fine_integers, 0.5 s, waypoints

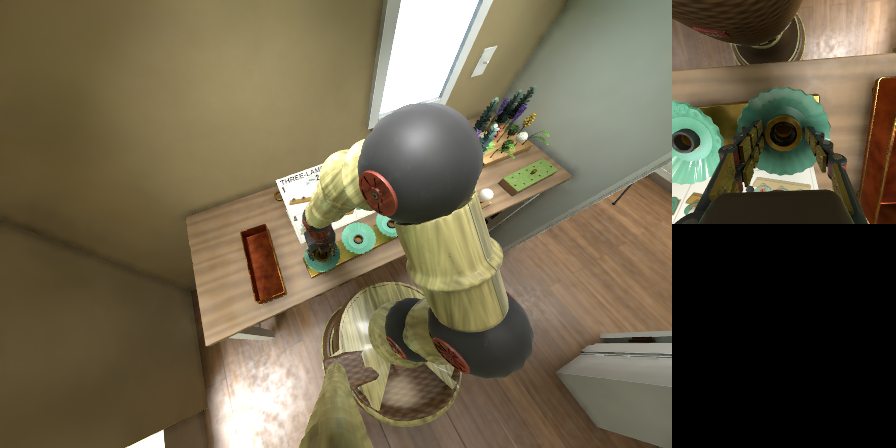R 350 164 95, 1 0 -100, -18 98 0, 65. Base. Camera 38 180 900, 46 -10 -88, -21 -98 0
35020,16368,9478,-2849,31189,31,6460,0,0,0

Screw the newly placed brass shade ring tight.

35077,16366,9550,-2807,31203,39,4862,-35,17,0
